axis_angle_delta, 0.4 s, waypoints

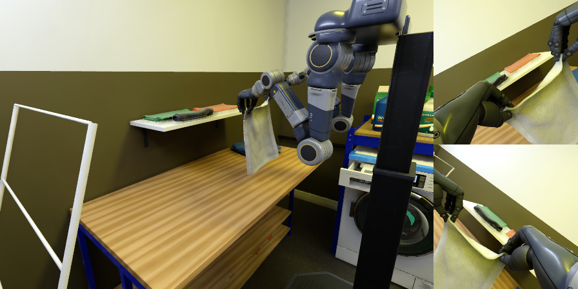R 453 -106 1248, 43 23 -87, 81 32 49, 0, tips 15 42 124, 22 51 126, 4 51 126, -13 47 122, -27 49 109. L 450 87 1209, 34 -29 -90, -90 17 -39, 0, tips 14 -40 125, 26 -50 125, 5 -50 126, -12 -47 122, -28 -49 109. Base. Camera -140 989 1354, 63 -72 -28, -76 -65 -3

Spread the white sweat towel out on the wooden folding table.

right position: 0.0 0.0 0.0; gripper: 0.0; thumb: 0.3 2.9 -1.4; index: -0.2 -1.9 -0.9; middle: 0.1 -1.0 -0.5; ring: 0.0 0.0 0.0; little: -0.1 0.0 0.0
left position: 0.0 0.0 0.0; thumb: 0.5 -3.1 -1.4; index: -0.5 1.3 -0.6; middle: 0.0 1.1 -0.6; ring: 0.0 0.0 0.0; little: 0.0 0.0 0.0
base: 0.0 0.0 0.0
